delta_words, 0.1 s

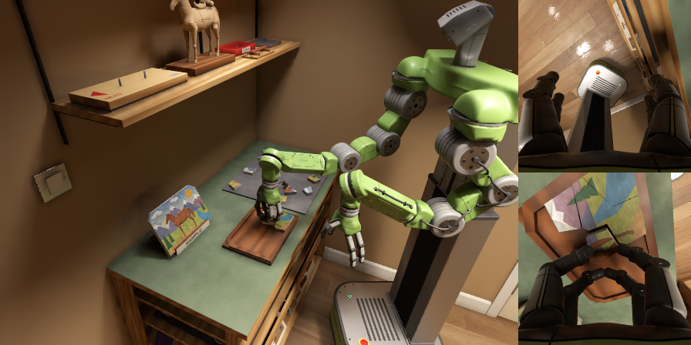R 41 809 986, -4 100 -3, 64 0 -77, 32, tips 18 -23 146, 18 25 147, -18 5 141, -18 -7 141. L 285 772 788, 0 100 0, -50 0 86, 126, tips 18 74 147, 18 -74 147, -18 -74 147, -18 74 147. Base. Camera 1680, 1 52 85, 100 -1 0

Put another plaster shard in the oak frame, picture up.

R left 1 down 2 cw 1 close 15t500519493i500471489m500492497r500508497 L right 0 tipaway 0 B500500500
